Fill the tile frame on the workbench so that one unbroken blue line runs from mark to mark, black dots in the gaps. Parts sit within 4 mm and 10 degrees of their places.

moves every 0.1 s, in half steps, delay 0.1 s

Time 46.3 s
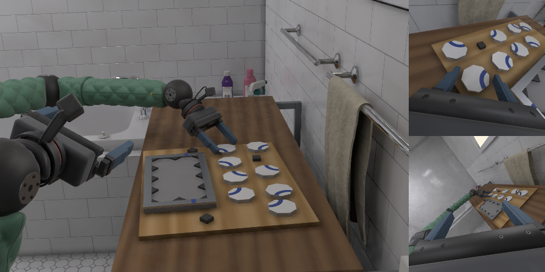C521 R453565425528510596587541471110e389667331 L506636576563559450438500422075e355611653

hold
L496494499
L494484498
L493472495
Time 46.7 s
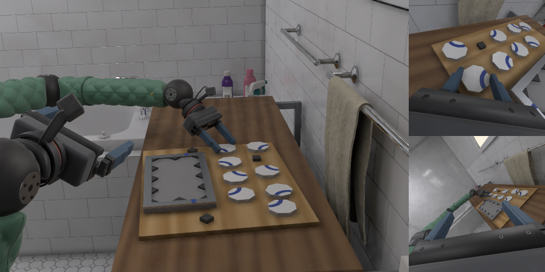C521 R453565425528510596587541471110e389667331 L506636576563559449437500422060e355610653

L488458482
L480448464
L465454441
L453464422
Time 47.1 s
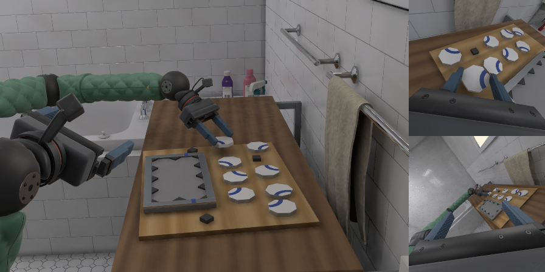C521 R453565425528510596587541471110e389667331 L503627571563559450438500422060e356610653

L445480410500500500500
L442490405
L444500406
L445504408e523448502
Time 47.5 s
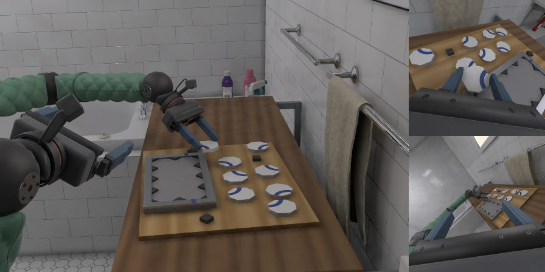C521 R453565425528510596587541471110e389667331 L492624552563559450438500422060e356608653

L448508418e525440501
L459510435
L472510455
L485506479
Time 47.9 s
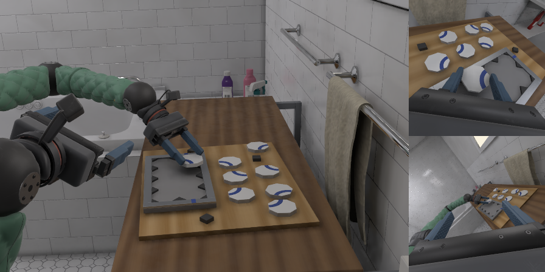C521 R453565425528510596587541471110e389667331 L483627535563559450438500422060e360600653

hold
L496498499
hold
hold
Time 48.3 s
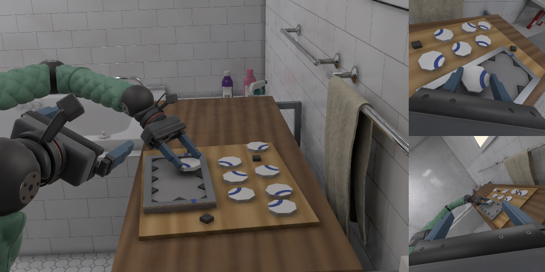C521 R453565426528510596587541471110e389667332 L482628534563559449438500422060e361598653

L496498499
L496502500
L497506501
L497510501
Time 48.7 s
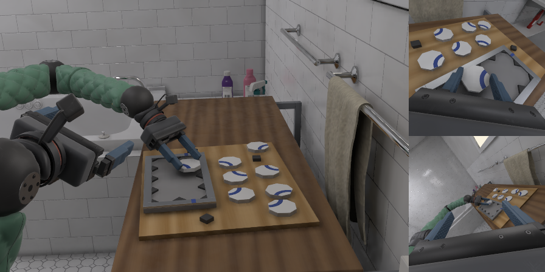C521 R453565425528510596587541471110e389667331 L482629534563559450438500422060e361599653

L496510499
L496508499
L498504499
hold
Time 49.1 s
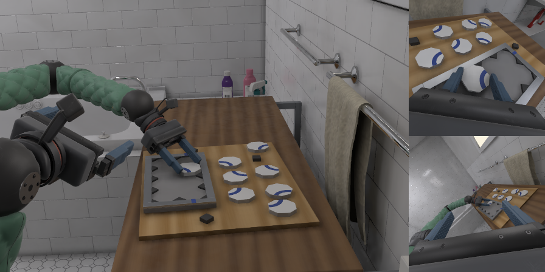C521 R453565425528510596587541471110e389667331 L482632534563559450438500422060e361599653

L496498499
hold
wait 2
L497496501501500498510
L497496501501500498507
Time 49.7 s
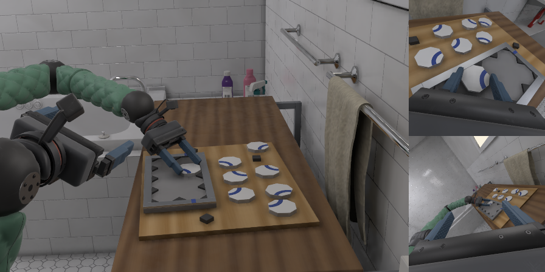C521 R453565425528510596587541471110e389667331 L482632534563559450438500422060e361599653

hold
L496496499
L496492499
L496482499
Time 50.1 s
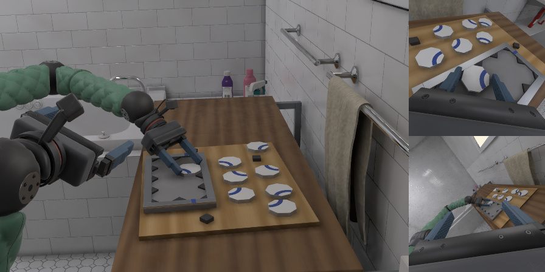C521 R453565425528510596587541471110e389667331 L482632534563559450438500422067e360599653

L504472500500498500500
L517466500500492500500
L537468504500486500506
L559480503500478500500e567360481
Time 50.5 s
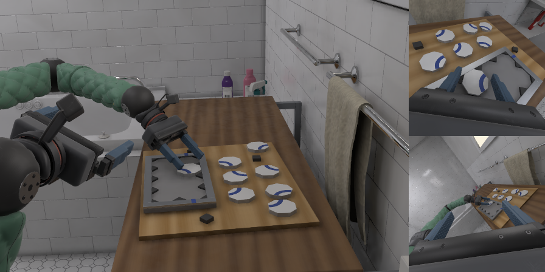C521 R453565425528510596587541471110e389667331 L484627534564559451440500420067e362595653

L578488504501470498500
L585496503501468498500
L590494505499466497500
L588496506499466497500
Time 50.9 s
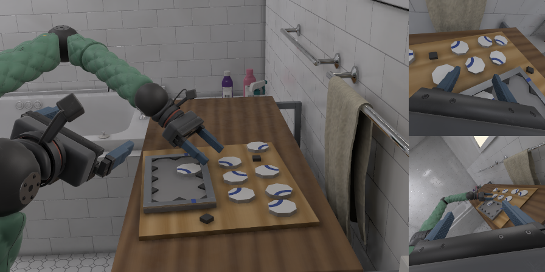C521 R454565425528510596587541471110e389667331 L500625535573559465457501410073e378567647

L590496507499464497500
L588500506499464497500
L582504504501468498500
L569510503501472498500
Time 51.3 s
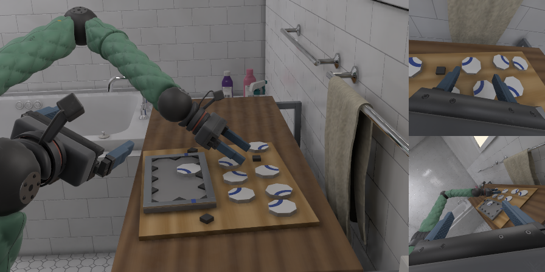C521 R453565425528510596587541471110e389667331 L520626537580557484481500402073e396554635

L550510504500478500500
L526506504500488500500
L510502502501494498500
hold
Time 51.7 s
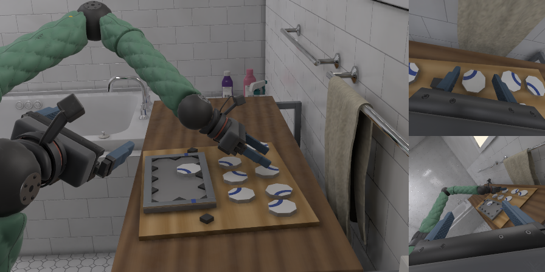C521 R454565425528510596587541471110e389666331 L532629537582558497496500400073e407550627

hold
hold
hold
hold
L499496502
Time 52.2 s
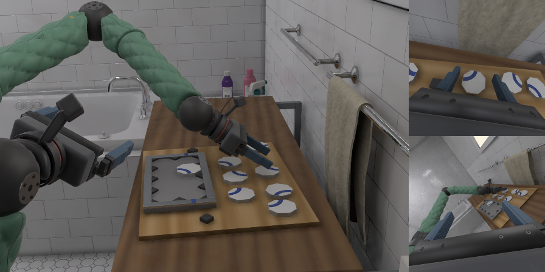C521 R453565425528510596587541471110e389666331 L532629537582557498497500400073e408550626

hold
hold
hold
L496506499
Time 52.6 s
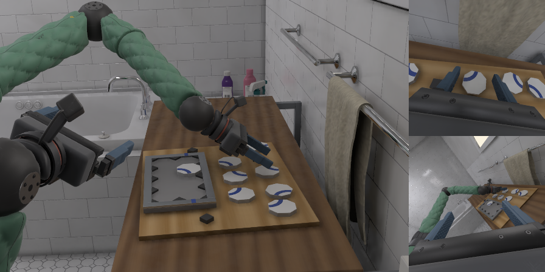C521 R453565425528510596587541471110e389666331 L532629538582557498497500400073e408550626

L496518499
L499524497
L499522497500498500500
L498514499
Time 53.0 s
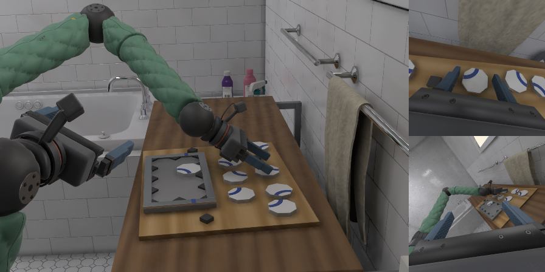C521 R453565425528510596587541471110e389666331 L532634538582557498498500400073e409552626

L498508499500500500500
hold
L496498499
L496496499500500500477
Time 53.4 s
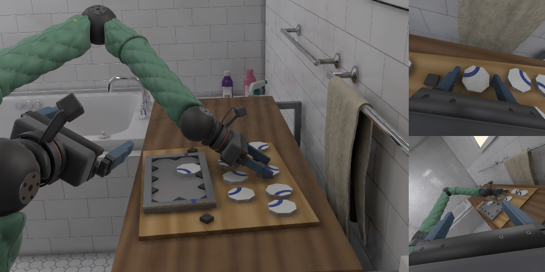C521 R453565425528510596587541471110e389666331 L532636538582557498498500400073e410553626

hold
hold
hold
L498494499
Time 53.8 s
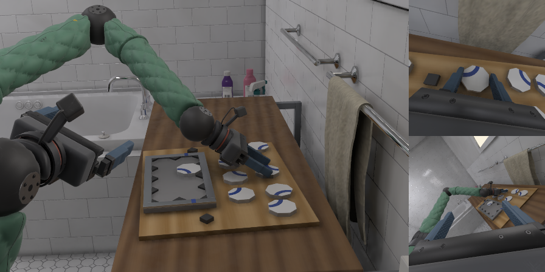C521 R453565425528510596587541471110e389666331 L532636538582557498498500400059e410553626

L496484499
L494472500
L481456499
L465448497500498500500
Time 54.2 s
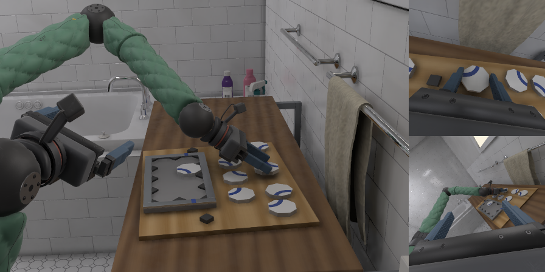C521 R454565425528510596587541471110e389667331 L532632538582557498498500400059e409552626

L438454493500496500500
L417464494500494500500
L406480494500494500500
L404492493500494500500
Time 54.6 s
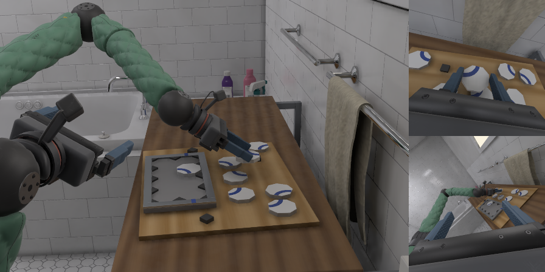C521 R453565425528510596587541471110e389667331 L517624537582557501501500400059e401552632

L400498493500494500500
L398498493500494500500
L400498493500494500500
L398498491500494500500
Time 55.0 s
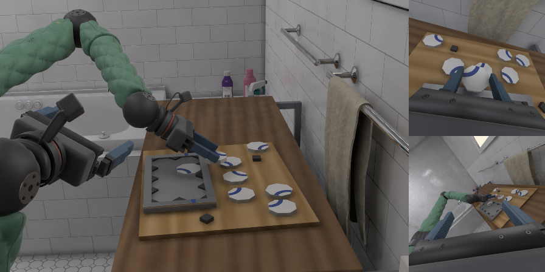C521 R453565425528510596587541471110e389667331 L496624535582557504505500400059e392557638

L400502491502494501500
L404506493502494501500
L427508495500496500500
L465504497
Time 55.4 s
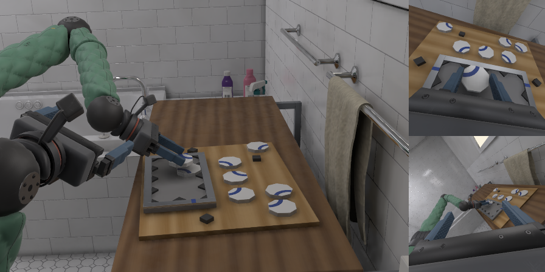C521 R453565425528510596587541471110e389667331 L476625534582557508509500400059e386563643

hold
hold
hold
hold
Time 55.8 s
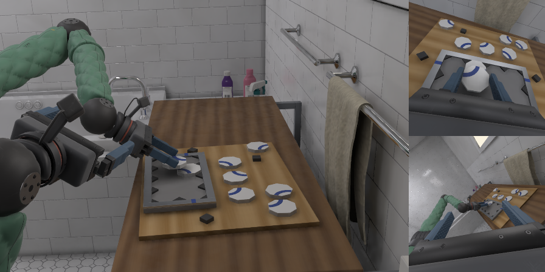C521 R453565425528510596587541471110e389667331 L474626534582557508510500400059e385564644

hold
L497496501 B500499500
L500496504 B500497500
L502496507 B499496500
L503496510 B499494500
L502496516 B499492500
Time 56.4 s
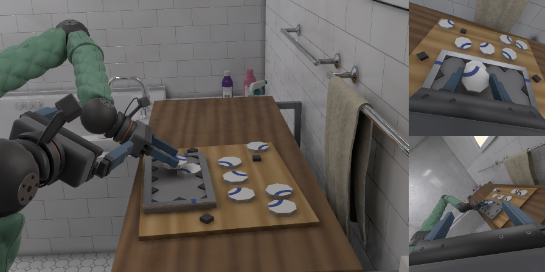C521 R453565424528510596587541471110e389667331 L474626534582557508510500400059e383566644

L504496517 B498490500
L505496519 B498489500
L505496521 B498488500
L508496524 B498487500
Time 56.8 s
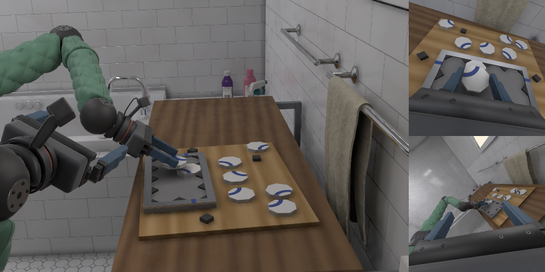C521 R452565421528510596587541471110e387667327 L474626534582557508510500400059e377570642

L509496527 B498486500
L509494527 B497485500
L509496527 B497484500
L508496529 B497484500
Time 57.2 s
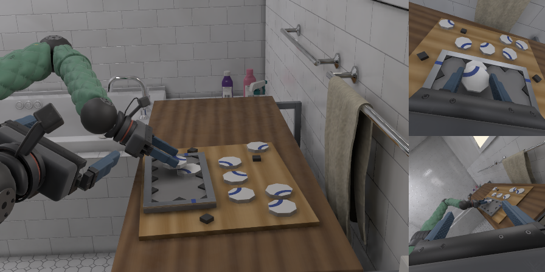C521 R450565415528510596587541471110e385667321 L474626534582557508510500400059e369577639

L508496529 B498484500
L510496530 B498484499
L508496529 B497484500
L509496527 B497484500
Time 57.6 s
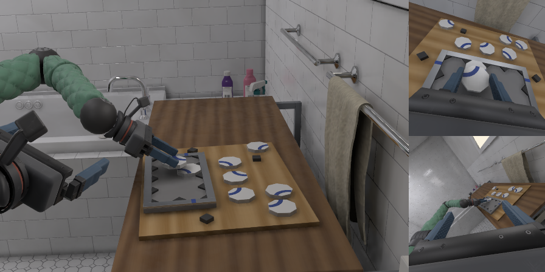C521 R447565408528510596587541471110e383667314 L474626534582557508510500400059e360586635

L507494526 B498485500
L508494524 B498486500
L507498522 B498488500
L505498521 B498489500
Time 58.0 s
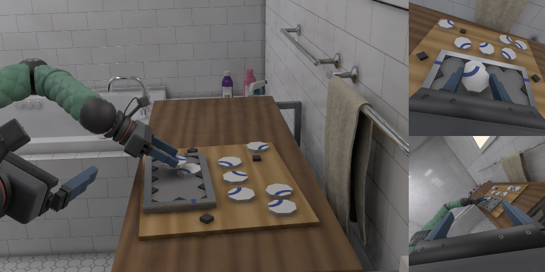C521 R445565403528510596587541471110e380667308 L474626534582557508510500400059e353593630

L504496519 B498490500
L503496514 B498491500
L502496511 B499493500
L500496506 B500495500
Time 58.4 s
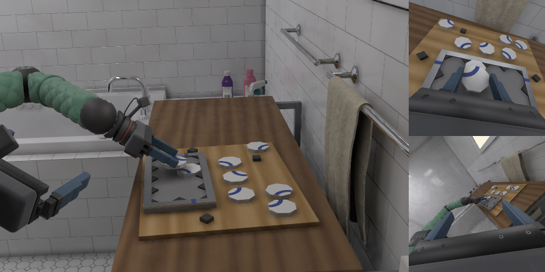C521 R443565398528510596587541471110e379667304 L474626534582557508510500400059e348598626

L500496504
L499496502 B499499500
hold
hold
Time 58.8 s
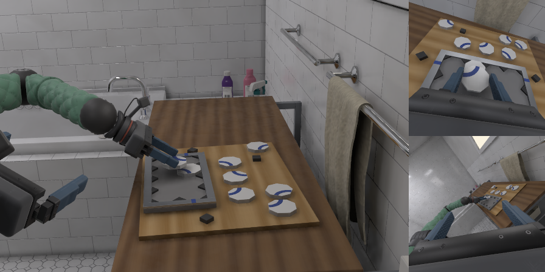C521 R443565397528510596587541471110e378667303 L474626534582557508510500400059e347599625

hold
L499496497
hold
hold
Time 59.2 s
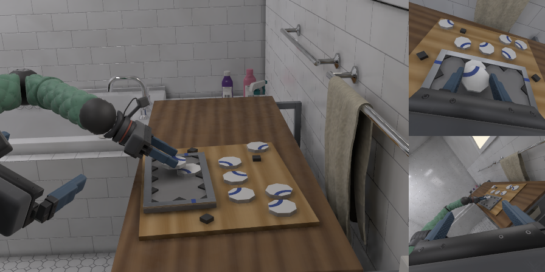C521 R442565397528510596587541471110e378667303 L473626534582557508510500400059e347599625

hold
L484500498
L470504499500498500500
L466506500
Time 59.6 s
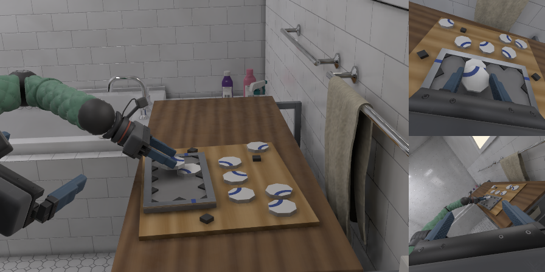C521 R442565397528510596587541471110e378667303 L473626534582557508510500400059e346600625

L470506499501498498500
L479504498
hold
hold
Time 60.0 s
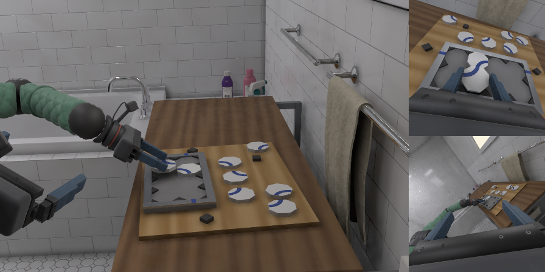C521 R442565397528510596587541471110e378667303 L467628534582557509511500401059e341607625

hold
L498498499
L498502499
L496506499
L496510499
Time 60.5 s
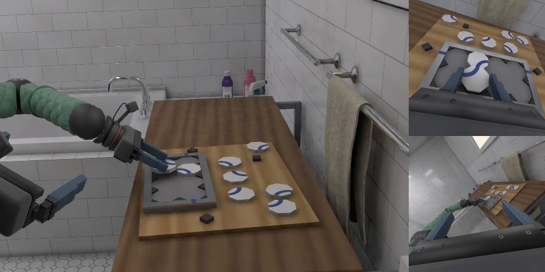C521 R442565397528510596587541471110e378667303 L467629534582557509511500401059e341607625

L496510499
L498508499
L498502499
L498500499
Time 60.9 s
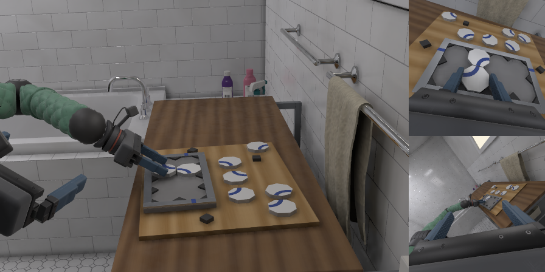C521 R442565397528510596587541471110e378667303 L467632534582557509511500401059e341607625

hold
hold
L496496499500500500510
L496496499500500500508
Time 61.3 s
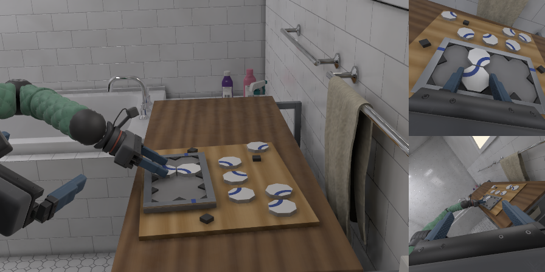C521 R442565397528510596587541471110e378667303 L467632534582557509511500401059e341607625

hold
L498496499
hold
L498486499
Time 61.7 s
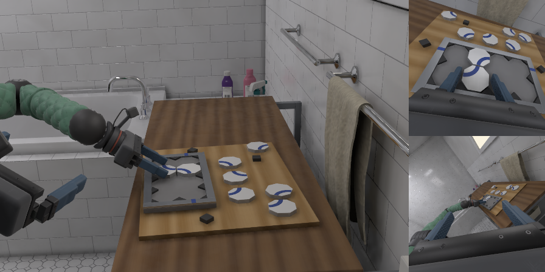C521 R442565397528510596587541471110e378667303 L467632534582557509511500401067e341607625

L500476500
L511468504
L527466513500500500507
L551474524499500502500
